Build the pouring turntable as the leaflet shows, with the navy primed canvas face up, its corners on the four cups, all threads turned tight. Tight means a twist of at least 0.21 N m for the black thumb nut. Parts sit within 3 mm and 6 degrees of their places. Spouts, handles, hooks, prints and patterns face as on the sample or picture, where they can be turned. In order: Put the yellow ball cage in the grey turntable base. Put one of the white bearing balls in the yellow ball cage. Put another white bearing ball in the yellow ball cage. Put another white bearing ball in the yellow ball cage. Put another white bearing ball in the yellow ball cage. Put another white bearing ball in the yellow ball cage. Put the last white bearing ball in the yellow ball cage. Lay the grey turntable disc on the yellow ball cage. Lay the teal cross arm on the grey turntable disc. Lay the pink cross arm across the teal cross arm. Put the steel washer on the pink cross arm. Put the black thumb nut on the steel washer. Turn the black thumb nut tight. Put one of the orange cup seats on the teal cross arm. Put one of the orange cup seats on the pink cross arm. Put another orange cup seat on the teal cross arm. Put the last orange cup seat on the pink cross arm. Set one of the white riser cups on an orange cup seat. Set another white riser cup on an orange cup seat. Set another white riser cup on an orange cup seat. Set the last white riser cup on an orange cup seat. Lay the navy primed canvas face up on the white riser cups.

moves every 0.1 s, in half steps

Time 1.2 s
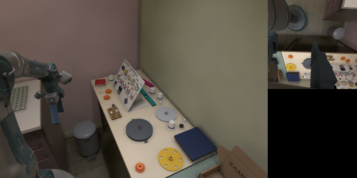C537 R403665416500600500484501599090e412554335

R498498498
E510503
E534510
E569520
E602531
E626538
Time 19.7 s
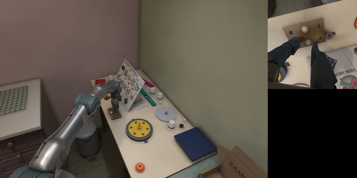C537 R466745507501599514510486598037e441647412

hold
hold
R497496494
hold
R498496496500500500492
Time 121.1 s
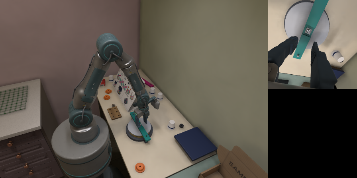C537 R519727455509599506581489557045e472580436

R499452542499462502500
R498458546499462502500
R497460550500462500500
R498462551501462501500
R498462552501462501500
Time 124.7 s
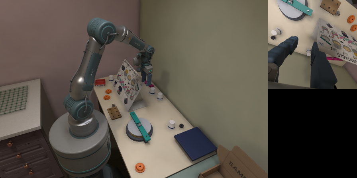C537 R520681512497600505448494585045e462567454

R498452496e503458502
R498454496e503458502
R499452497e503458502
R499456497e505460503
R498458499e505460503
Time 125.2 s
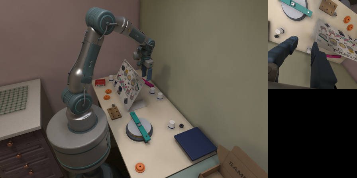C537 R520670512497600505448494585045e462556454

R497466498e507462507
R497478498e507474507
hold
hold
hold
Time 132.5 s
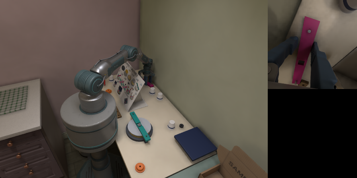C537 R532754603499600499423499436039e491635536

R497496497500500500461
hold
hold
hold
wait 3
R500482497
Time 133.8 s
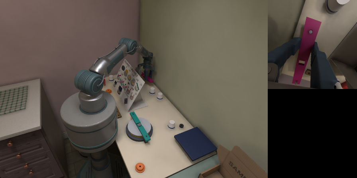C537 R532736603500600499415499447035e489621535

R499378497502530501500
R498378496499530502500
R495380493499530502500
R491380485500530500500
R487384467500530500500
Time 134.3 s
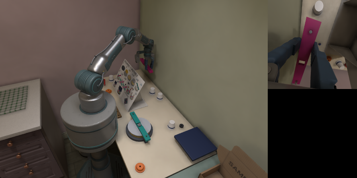C537 R531709602499600500405499469035e486600530

R478392451500530500500
R470404434500530500500
R465414421500530502500
R464420416500530502500
R466422412500530502500
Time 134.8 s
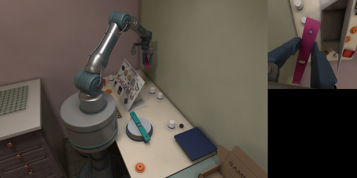C537 R523683583499600500400499499035e479574515

R469422413500530500500
R475422410500530500500
R479422409498530500500
R486422409498530502500
R495422407498530500500
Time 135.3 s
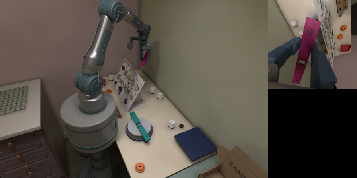C537 R518664561499600500403499526035e470554496

R500422407500530500500
R508422406500530500500
R512422409500530500500
R518424408498530501500
R518428409498528501500
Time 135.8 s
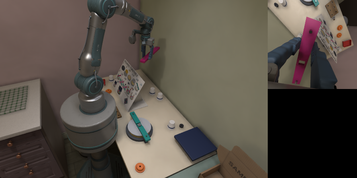C537 R521645538499600501414498551035e462544476

R519444414499526498500
R516466424499522498500
R511498449499518498500
R505520474500512500500
R501520492
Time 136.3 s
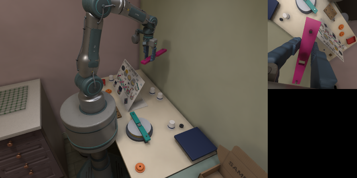C537 R524643525498600501423498564035e458541468

R500506497
hold
hold
B498498500
B491490500
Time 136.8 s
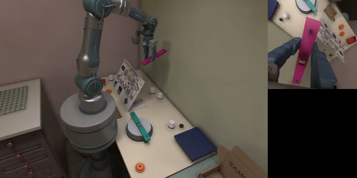C537 R524643525499600500423499564035e458541468

B481480500
R495494491500502497500 B471469500
B463461500
R496496495502500499500 B458455500
B456453500
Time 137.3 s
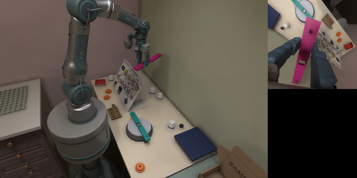C537 R510643504499600501423499564035e445541449

B457454500
B460457500
B466464500
B474472500
B484483500
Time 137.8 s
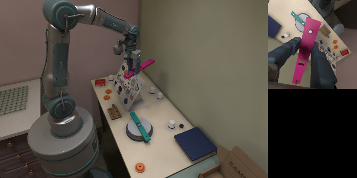C537 R496643482499600501423499564035e431541427

hold
hold
hold
hold
hold
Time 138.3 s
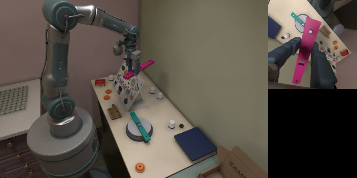C537 R496644482499600500423499564035e430541425

hold
hold
hold
R497498497
R497506497e501510502
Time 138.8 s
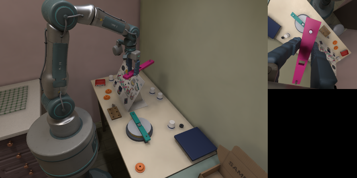C537 R495644482499600500423499564035e429541425

R497520497e501526502
R497536497e501540502
R497548497e504546502
R497550497e505546503
R499544498e504544502
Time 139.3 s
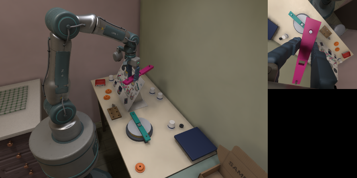C537 R495654482499600500423499564035e430550426

R499538498e501544502
R497540497e501544502
R497540497e501544502
R500538497e501544502
R500538497e501544502
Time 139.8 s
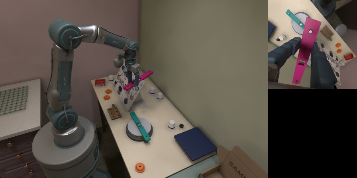C537 R495666482499600500423499564035e430561426

R497538497e501544502
R497536497e500544500
R497528497e497544497
R499516498e499532498
hold
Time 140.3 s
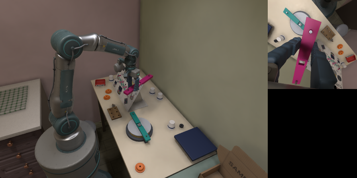C537 R495674482499600500423499564035e429572425

hold
hold
hold
R498496494
R497492487502504499500
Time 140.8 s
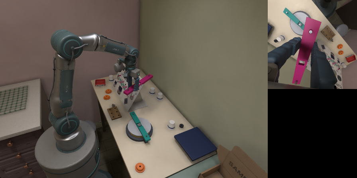C537 R495674482499600500423499564035e429572425

R496494477502508499500
R495524467502514499500
R495562459500518500500
R496588455500520500500
R496594453499520499500
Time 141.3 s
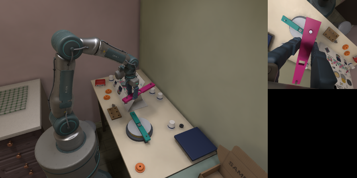C537 R495687473499600501433498575035e430572424

R494594454500520497500
R495594454501520498500
R495592455501520498500
R496592455501520498500
R493592457499520497500
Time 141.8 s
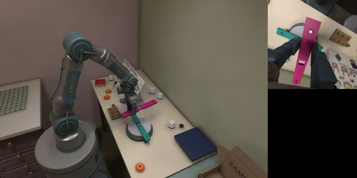C537 R494709463499600501446499584035e439575427

R494592461500518500500
R495582469500516500500
R498568478501514498500
R497550487499512497500
R497536492499508497500
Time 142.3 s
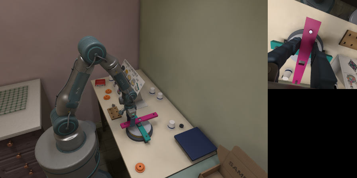C537 R493729456500600501459499591035e452581432

R497518497
hold
hold
hold
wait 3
R501498498
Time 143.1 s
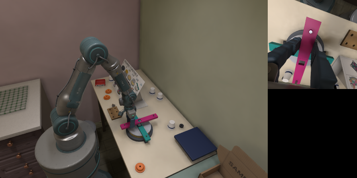C537 R493732456500600501460499592035e454583433

hold
hold
hold
R496508498502500501500
R495520496504500502500
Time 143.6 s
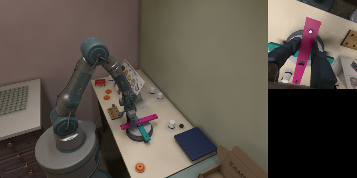C537 R493733456499600501460498592035e455583434

R497526497
R499524497
R498516499
R498508499
R498504499
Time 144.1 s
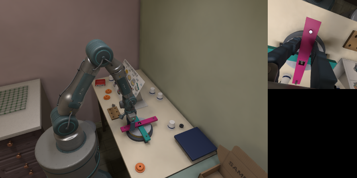C537 R493738456499600502460497592035e460587436

R498504499
R498502499
hold
hold
hold
R499498497
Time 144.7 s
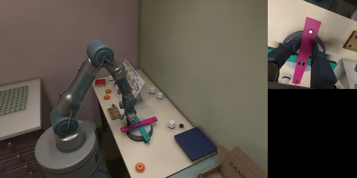C537 R493739456499600502460497592035e460587436

R499500497499500497500
R499502497
R498504499
R498504499
R499504497
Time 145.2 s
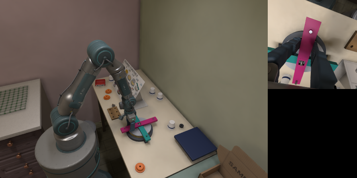C537 R493740456500600502460498592035e461588437

hold
hold
hold
R498498499498500504500
R498496499
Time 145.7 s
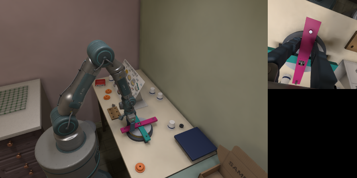C537 R493740456500600501460499592035e461588437

hold
R499498497
R499500497
R499502497
R501502498
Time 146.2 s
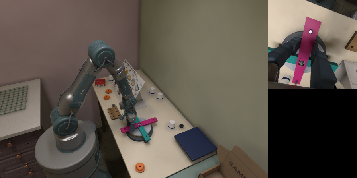C537 R493741456499600501460499592035e462588437

R498502499
R498500499
hold
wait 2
R499500497501498498500
R498504495
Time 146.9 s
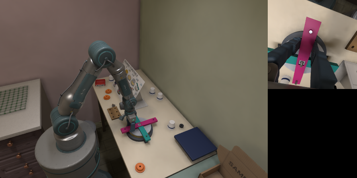C537 R493742456499600501460499592035e462589437

hold
R497500497500498500500
hold
hold
hold
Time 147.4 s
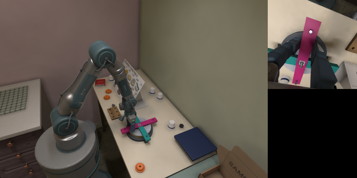C537 R493742455499600501458499591035e463589438

R498500499500500500510
R498500499500500500509
hold
hold
hold
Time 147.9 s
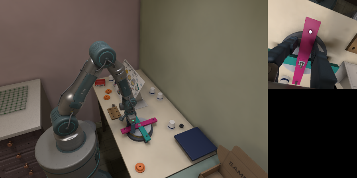C537 R493743455499600501458499591044e463589438

hold
hold
hold
R498490499
R497482501
R497470501
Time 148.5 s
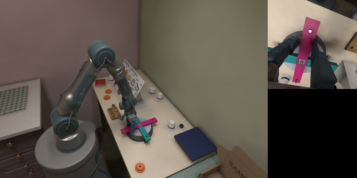C537 R493741456499600501458499591044e462588437

R497462503500498500500
R493456510502484501500
R484454519503470503500
R477466533503462504500
R472480544502460504500
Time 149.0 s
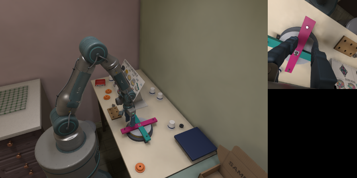C537 R490731461498600502440497580044e454583435

R468494551502460504500
R467500551503460505500
R467504551503460506500
R467506550503460506500
R466506551502460506500
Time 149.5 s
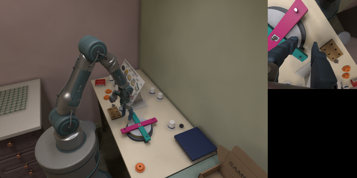C537 R482732474492600502416493554044e451584442

R468506549502460506500
R468506547500460504500
R466506548500460504500
R466504549500460506500
R468504549500462506500
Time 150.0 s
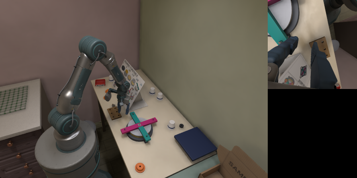C537 R474734487488599498403488521044e449588452

R469506547501462506500
R466506549501460504500
R467506548500460504500
R468506549498460504500
R468506547498460506500
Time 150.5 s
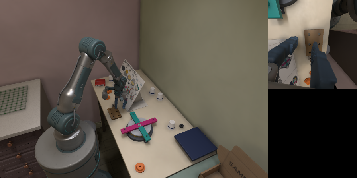C537 R466736500486599492402485487044e446592461

R469506549497460506500
R469506547499462504500
R467508547499462504500
R468510546497460503500
R471516544497460503500
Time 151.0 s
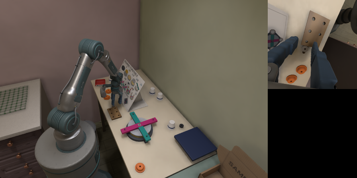C537 R459739511486598485412481457044e442598472

R473524540496460503500
R476532532498462503500
R484536523498466503500
R492534509499472502500
R496522502500484500500
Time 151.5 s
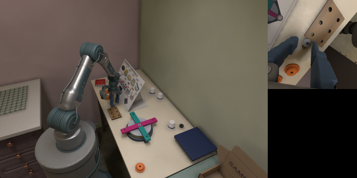C537 R454748519490597477431477431044e439607481

R497506497500494500500
hold
hold
hold
R500500494501500499496
R500502492
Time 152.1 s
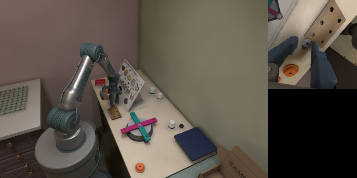C537 R454748519490597477432477431044e439608482

R500506494
R500510497
R499512499
R500510500
R501504501
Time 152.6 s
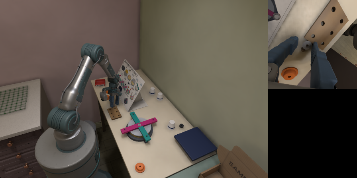C537 R455751519490597478432477431042e440610483

R501500501
hold
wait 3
R499498499500500500486
hold
hold
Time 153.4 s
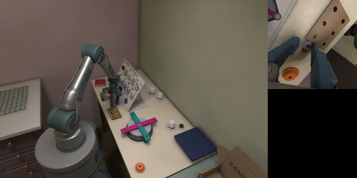C537 R455752519490597478432477431036e440611484

R500496497
hold
hold
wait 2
R499492499
R499484499
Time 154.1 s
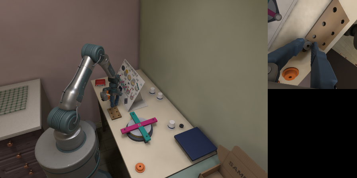C537 R455751519490597478432477431027e440610483

R499476499
R499468496
R507454485500502500500
R521442469
R544444444500504500500
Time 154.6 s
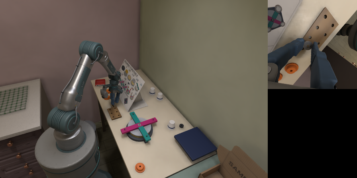C537 R458741515490597478431477431027e440604478

R561456425500506500500
R570468415
R573472412499504499500
R571476410499504499500
R572476408499506499500
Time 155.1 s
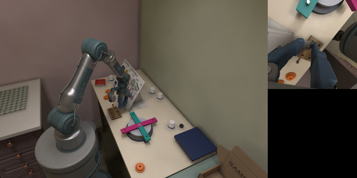C537 R476733494489597479428477434027e448595463

R573476409
R573476410499504499500
R572476409497504500500
R573478410497504500500
R574478411499504499500
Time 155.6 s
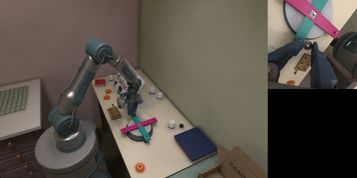C537 R495728471487597479426476438027e457591449

R572482412500504497500
R564498420498504499500
R551516436498504499500
R532530462
R515532481498502499500
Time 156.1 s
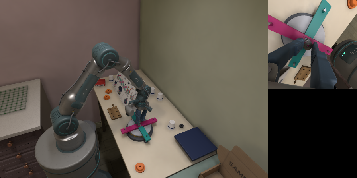C537 R508731456487597479424477440027e465592440

R502520494
hold
R498498499
hold
hold
R500500500
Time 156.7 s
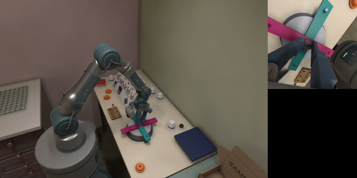C537 R508733456487597479423476440027e467594441

R498502499
R498504499
R498504499
R498506499
R498506499
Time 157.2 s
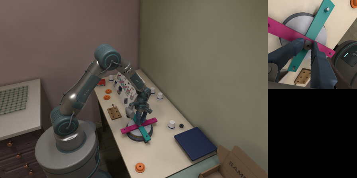C537 R508734456487597479423476440027e468595442

hold
hold
hold
R498502499
R498506499
R498506499
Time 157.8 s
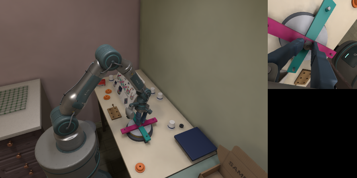C537 R508736456487597479423476440027e469596442

hold
hold
hold
R498498499501500498509
hold
hold
